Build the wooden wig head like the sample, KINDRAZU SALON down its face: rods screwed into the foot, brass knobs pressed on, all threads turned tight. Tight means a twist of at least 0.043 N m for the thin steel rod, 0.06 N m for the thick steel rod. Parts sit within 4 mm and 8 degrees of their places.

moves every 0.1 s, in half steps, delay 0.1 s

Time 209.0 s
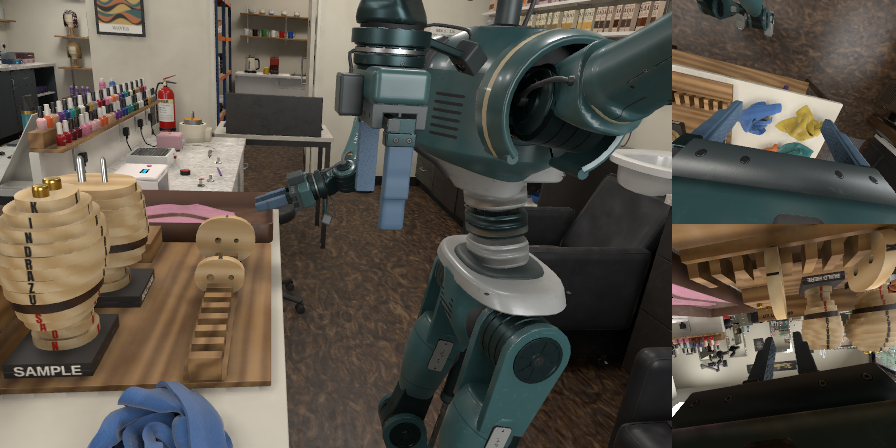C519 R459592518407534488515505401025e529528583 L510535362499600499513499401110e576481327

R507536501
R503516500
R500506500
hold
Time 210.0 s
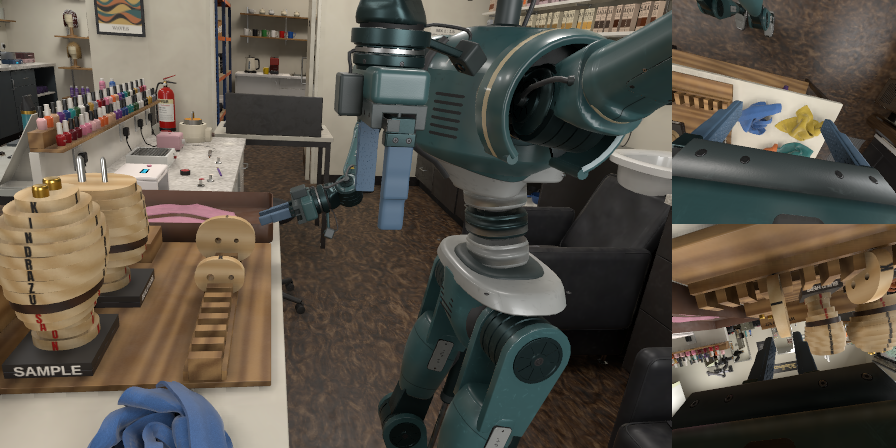C519 R459599519407534487514501401025e528532582 L510535362499600499513499401110e576481327

R479538498e476524485
R467534496
R463524495
R470514495
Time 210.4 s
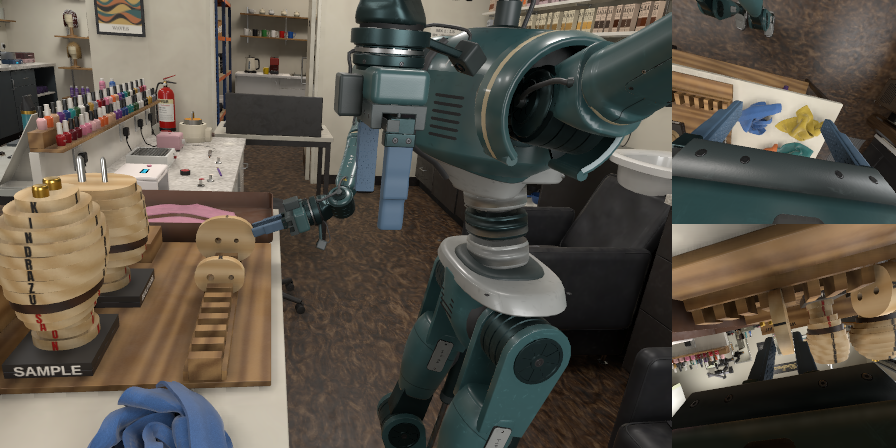C519 R453605518407534487514500401025e523537579 L510535362499600499513499401110e576481327

R479506498
R490502499
hold
hold
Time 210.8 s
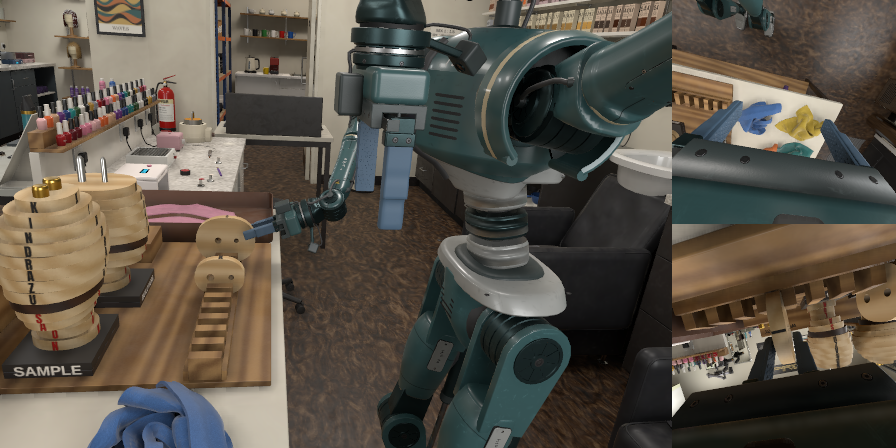C519 R450606517407534487514500401025e522538578 L510535362499600499513499401110e576481327

R500500500500500500474
hold
hold
hold
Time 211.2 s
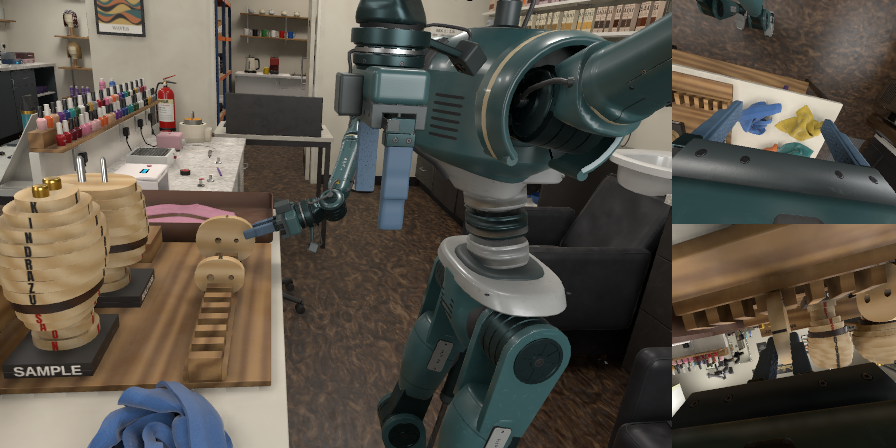C519 R450606517407534487514500401017e522538578 L510535362499600499513499401110e576481327

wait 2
R500490500
R500474500
R498448499502500501500
R498426496504500501500
